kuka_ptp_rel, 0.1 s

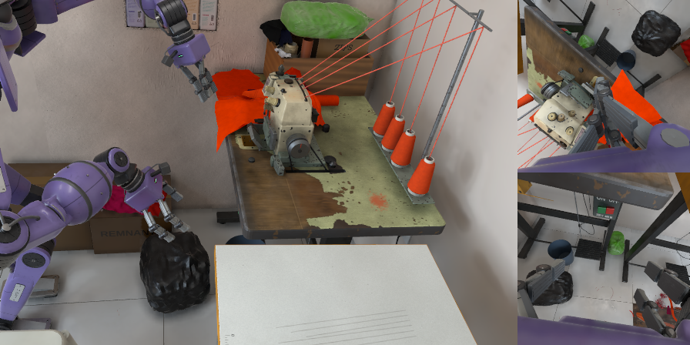R joints 42 70 -31 131 -164 70 72, 570 -238 703, 69 -3 -73, -4 -100 0, 128. L joints 123 70 -75 112 -102 72 -56, 659 56 928, 42 -18 -89, -67 60 -44, 0. Torso joints 290. Camera 531 -1216 1640, 19 77 -62, 98 -16 11

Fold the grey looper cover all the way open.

L: PTP_REL {A1 -0.62, A2 -0.95, A3 -0.17, A4 0.28, A5 -3.35, A6 -0.11, A7 5.53}
